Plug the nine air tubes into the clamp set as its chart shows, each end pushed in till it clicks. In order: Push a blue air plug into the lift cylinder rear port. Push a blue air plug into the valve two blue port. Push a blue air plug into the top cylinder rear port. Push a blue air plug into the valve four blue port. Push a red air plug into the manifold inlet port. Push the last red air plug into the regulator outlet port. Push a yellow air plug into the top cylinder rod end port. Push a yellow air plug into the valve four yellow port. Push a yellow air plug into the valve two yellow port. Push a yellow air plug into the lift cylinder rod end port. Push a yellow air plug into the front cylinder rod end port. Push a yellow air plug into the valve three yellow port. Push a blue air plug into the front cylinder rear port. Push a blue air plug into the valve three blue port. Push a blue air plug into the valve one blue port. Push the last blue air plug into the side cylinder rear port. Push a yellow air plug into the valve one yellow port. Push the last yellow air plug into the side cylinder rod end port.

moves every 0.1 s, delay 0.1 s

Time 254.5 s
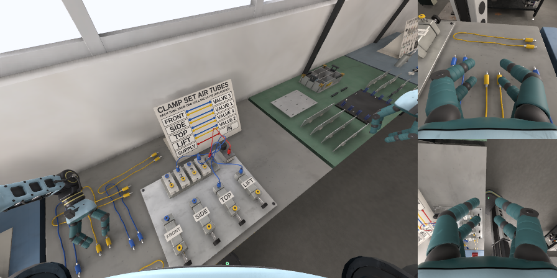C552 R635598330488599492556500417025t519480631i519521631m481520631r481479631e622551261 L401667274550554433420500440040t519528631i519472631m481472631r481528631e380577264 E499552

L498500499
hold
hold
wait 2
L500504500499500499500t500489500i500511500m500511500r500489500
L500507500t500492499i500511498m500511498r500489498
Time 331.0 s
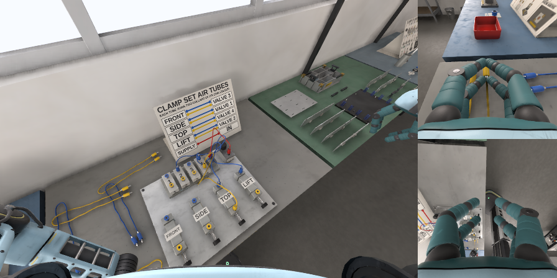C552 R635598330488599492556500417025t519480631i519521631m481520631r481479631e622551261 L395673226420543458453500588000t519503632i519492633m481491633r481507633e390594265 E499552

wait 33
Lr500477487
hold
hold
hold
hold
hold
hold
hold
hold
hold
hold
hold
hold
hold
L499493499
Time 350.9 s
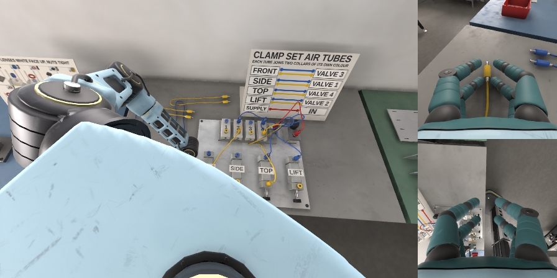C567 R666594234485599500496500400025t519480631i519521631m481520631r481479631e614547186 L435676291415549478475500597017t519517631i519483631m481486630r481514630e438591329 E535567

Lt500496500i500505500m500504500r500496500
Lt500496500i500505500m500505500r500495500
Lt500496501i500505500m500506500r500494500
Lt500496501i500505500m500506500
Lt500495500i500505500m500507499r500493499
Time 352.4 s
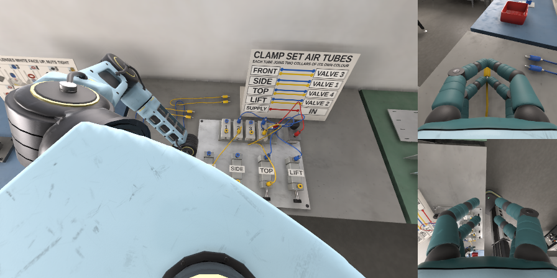C567 R666594234485599500496500400025t519480631i519521631m481520631r481479631e614547186 L435669291416549478475500597000t519505631i519495631m481491632r481507631e436587331 E535567

hold
hold
hold
hold
hold
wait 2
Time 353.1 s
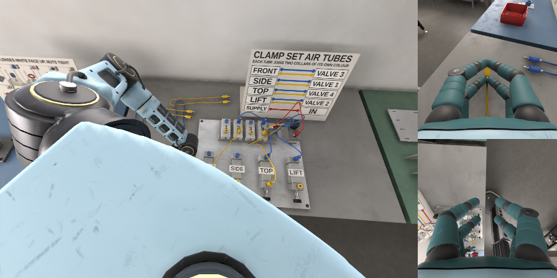C567 R666594234485599500496500400025t519480631i519521631m481520631r481479631e614547186 L435669291416549478475500597000t519505631i519495631m481491632r481507631e436586331 E535567

hold
hold
hold
hold
hold
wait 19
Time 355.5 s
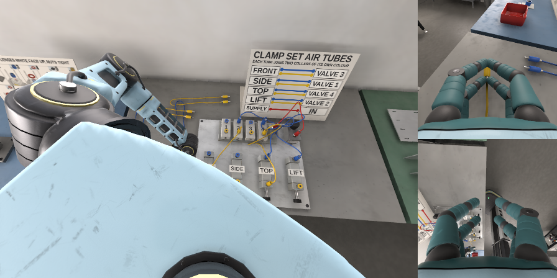C567 R666594234485599500496500400025t519480631i519521631m481520631r481479631e614547186 L435669291416549478475500597000t519505631i519495631m481491632r481507631e436587331 E535567

hold
hold
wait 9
L499492500
L499482500
L503464499
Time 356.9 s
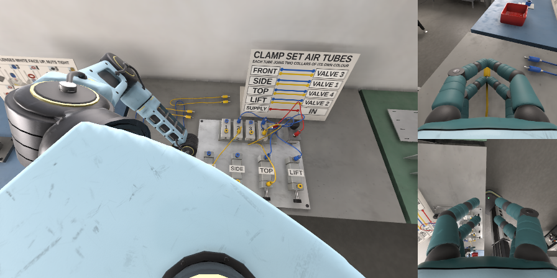C567 R666594234485599500496500400025t519480631i519521631m481520631r481479631e614547186 L435668291416549478475500597000t519505631i519495631m481491632r481507631e436586331 E535567

L509450498500500499500
L523445497501502495500
L536448496502505491500
L549458496503507486500
L557467498504509482500e528492512
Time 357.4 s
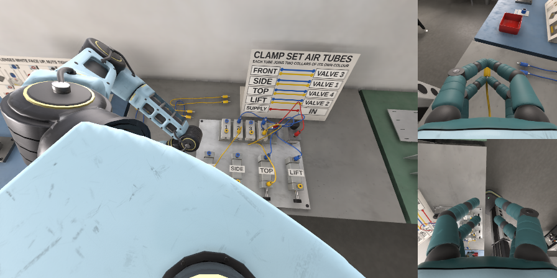C567 R666594234485599500496500400025t519480631i519521631m481520631r481479631e615547186 L444648290419556481478500597000t519505631i519495631m481491632r481507631e433578335 E535567

L562475499504510480500e541490515
L564479499503510480500e548488515
L565483497502509481500e554484514
L565484493502509481500e553487509
L564486488501509480500e551490504
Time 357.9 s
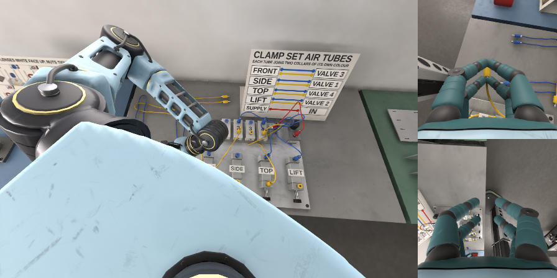C567 R666594234486599500496500400025t519480631i519521631m481520631r481479631e614547186 L470639289436576494491500600000t519505631i519495631m481491632r481506631e452573340 E535567

L564487484501510478500t500488494i500519490m500520490r500483491
L563489482500510478500t500492496i500513494m500513494r500489495
L564491482499510479500t500494498i500510496m500510496r500492497
L565493484499509480500t500494497r500492496
L566495486498509480500r500492496
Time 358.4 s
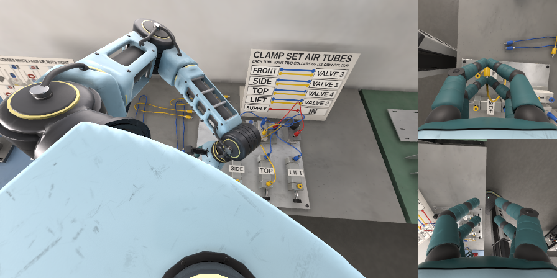C567 R666594234486599500496500400025t519480631i519521631m481520631r481479631e614547186 L497635283460591502506500600000t519505631i519494632m481492632r481506631e471572338 E535567

L566496488498508481500
L567497489497508481500
L567498491497508481500
L567499492497508481500
L567500492497509480500
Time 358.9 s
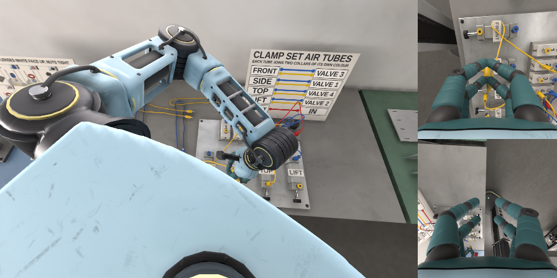C567 R666594234486599500496500400025t519480631i519521631m481520631r481479631e614547186 L525634278484599502518501598000t519506631i519494632m481492632r481506631e484571333 E535567

L567501492496509480500t500493497i500511495m500511495r500490496
L567502492495509479500t500492497i500513494m500511495r500490496
L566503493494510478500t500491496i500514493m500512494r500489495e513510487
L565505494493511477500i500515493m500514493r500488494
L562507495492511476500t500497498i500506497m500505497r500496498
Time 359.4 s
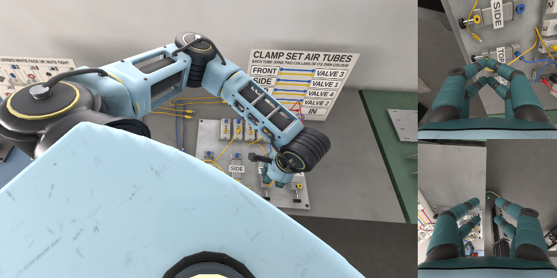C567 R666594234486599500496500400025t519480631i519521631m481520631r481479631e614547186 L551634275508600497529501596000t519505631i519494632m481494631r481505631e490572328 E535567

L559510495491511475500r500497498
L555514496491511476500t500497498i500505497m500504498
L546520496493508481500
L535525498496505488500
L520526498498502493500t500497499
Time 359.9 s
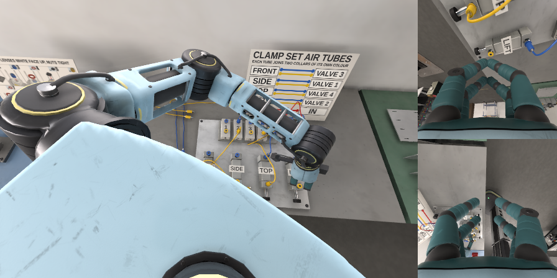C567 R666594234486599500496500400025t519480631i519521631m481520631r481479631e614547186 L576639272535592481544501590000t519506631i519494631m481493631r481506631e492579323 E535567

L509523499
L502516500i500505498m500504498
hold
Lt500498499
Lr500497499
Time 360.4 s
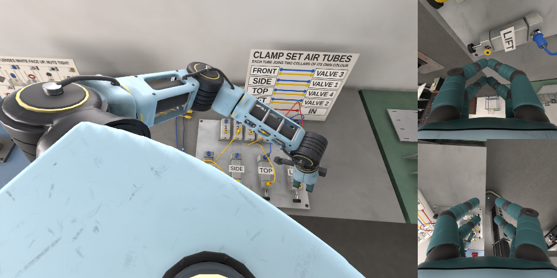C567 R666594234485599500496500400025t519480631i519521631m481520631r481479631e614547186 L582647271540589479546501589000t519506631i519494631m481493631r481506630e494583319 E535567

Li500504498
hold
Lr500497498 B496501495
B485503483
B470506465
Li500504498 B456509449
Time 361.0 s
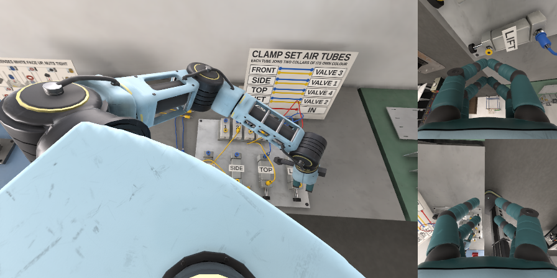C567 R665595233485599500497499400025t519480631i519521631m481520631r481479631e610547179 L581648270540589478546501589000t519507631i519494631m481493631r481506630e492583315 E535567

B446511438
B442512434
B446511437
B455509447
B468506463
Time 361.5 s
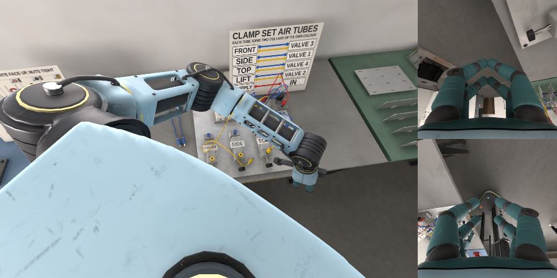C567 R665594234486599501496501400025t519480631i519521631m481520631r481479631e614547188 L582647272540589479546500589000t519507631i519494631m481493631r481506630e494584322 E535567

B483503481
Lm500503498
hold
hold
Lr500497499
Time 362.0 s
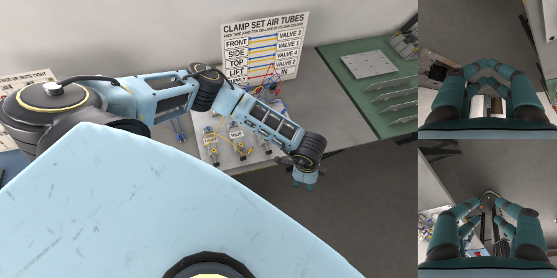C567 R666595234485599500496500400025t519480631i519521631m481520631r481479631e614547186 L582648271540589479546501589000t519507631i519494631m481493630r481506630e493584319 E535567

hold
Lt500498499
hold
hold
Lt500499499i500503498
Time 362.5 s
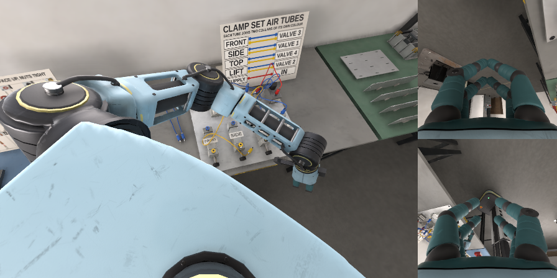C567 R666594234486599501496500400025t519480631i519521631m481520631r481479631e614547186 L582648271540589479546500589000t519507631i519494631m481493630r481506630e494584320 E535567

hold
hold
Lt500498499
hold
L497499503501504502500t500501499i500500499m500501499r500500499
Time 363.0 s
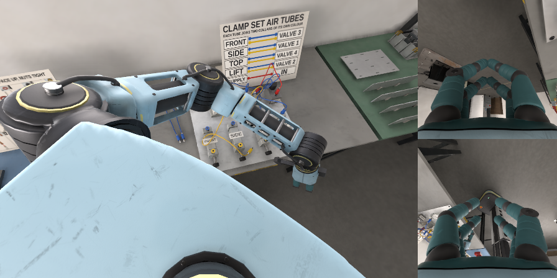C567 R666594234485599500496500400025t519480631i519521631m481520631r481479631e614547186 L582648271540589479546500589000t519507630i519494630m481493630r481506630e494584319 E535567

L495499506502508504500t500508500i500492500m500494500r500507500
L493498510504515508500t500513501i500486501m500488501r500513501
L491497512506521512500t500512501m500488501
L490496513508526514500
L490496514509528515500t500502500i500497500m500496500
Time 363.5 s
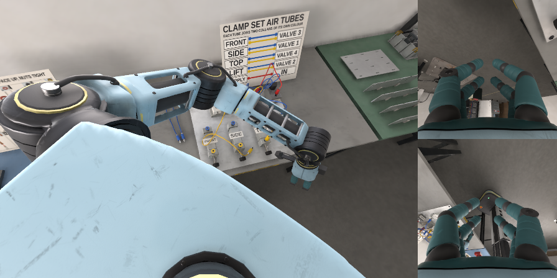C567 R666594234485599500496500400025t519480631i519521631m481520631r481479631e614547186 L580648274528593478561501579021t519519631i519482631m481483631r481517631e497580318 E535567

L489497514510529515500m500499500r500501500
L487498516511529514500t500499500
L485499517512528513500i500501500
L483499518513528512500t500499500m500501500
L482500518514528512500r500499500
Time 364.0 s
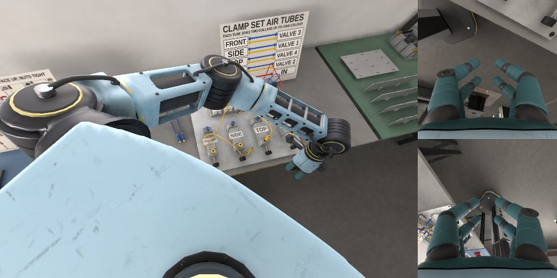C567 R666594234485599500496500400025t519480631i519521631m481520631r481479631e613547186 L575647281503599485585506552023t519519631i519480631m481481631r481519631e503575315 E535567

L481500519515528512500t500499500i500501500
L480501519516528511500
L480502520516528510500
L479503518517528508500
L478503518517528507500
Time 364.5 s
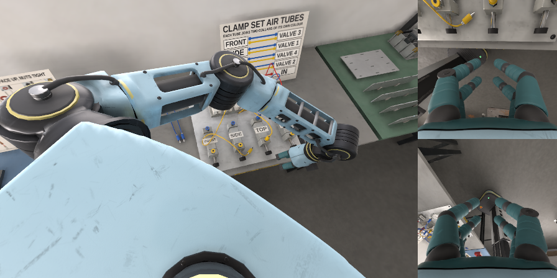C567 R666594234485599500496500400025t519480631i519521631m481520631r481479631e613547186 L568647289485599508598513517021t519518631i519482631m481482631r481518631e507571312 E535567

L477504517518528506500
L478505517519527506500
L478506515519527505500
L479507513519527504500e499497502
L480508511519527502500e497503503
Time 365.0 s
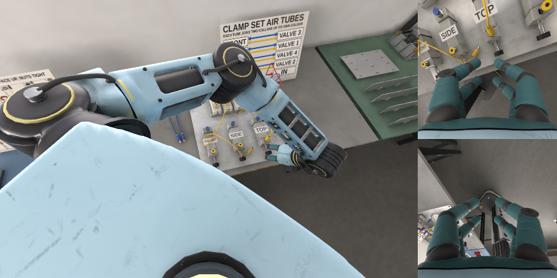C567 R666594234485599500496500400025t519480631i519521631m481520631r481479631e614547186 L560649297487591539596522482021t519518631i519482631m481482631r481518631e508567313 E535567

L481509510519527500500e495507504
L482509508520527499500e494512503
L483510507520526498500e496509501
L485513505518524497500e498509498
L486517505515521496500e498511497
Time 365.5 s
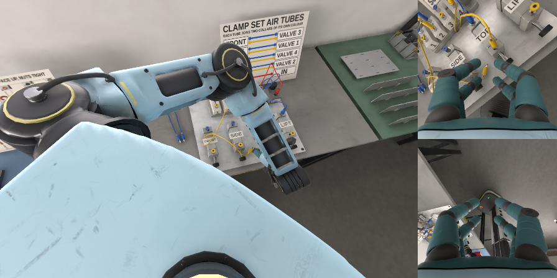C567 R666594234485599500496500400025t519480631i519521631m481520631r481479631e614547186 L552653303510574566581532452021t519518631i519482631m481482631r481518631e506570314 E535567

L489520503510515497500e494518498
L492523502506508498500e493521497
L496518501
hold
L498503500
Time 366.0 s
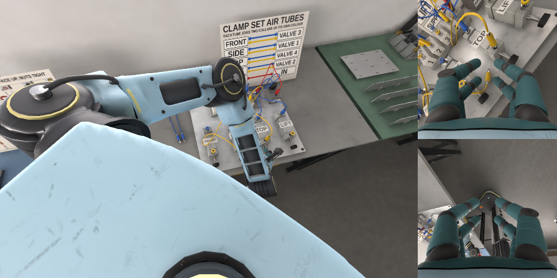C567 R666594234485599500496500400025t519480631i519521631m481520631r481479631e614547186 L550661304524565572574536443021t519518631i519482631m481482631r481518631e504576313 E535567

hold
hold
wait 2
L498505502t500498500i500502500m500502500r500498500
L496510503t500497499i500505498m500505498r500495498
L493516504t500499500i500501500m500501500r500499500
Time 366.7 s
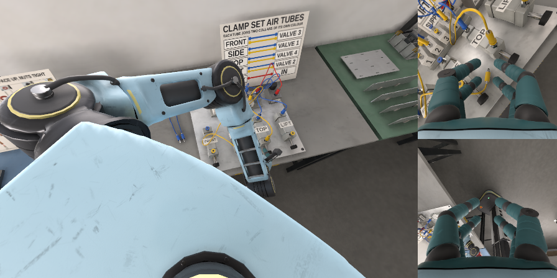C567 R666594234485599500496500400025t519480631i519521631m481520631r481479631e614547186 L549662304524565572574536443020t519518631i519482631m481482631r481518631e504576313 E535567

L492518503t500496499i500507498m500507498r500493498
L491519503t500501501i500499501m500499501r500501501
L492517502t500501501
L492514502
L494510501
